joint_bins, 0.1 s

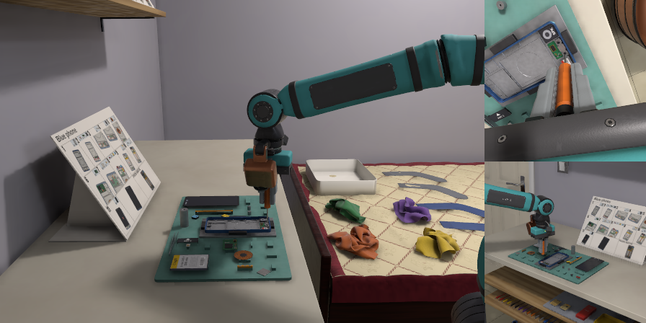R joints 16 -7 114 0 73 -95, 558 -140 892, 0 0 -100, -98 18 0, 15. Base. Camera 538 821 1274, 8 -95 -29, -100 -8 -1

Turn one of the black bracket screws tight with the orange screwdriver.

128 128 128 128 127 88 1 128 128 128
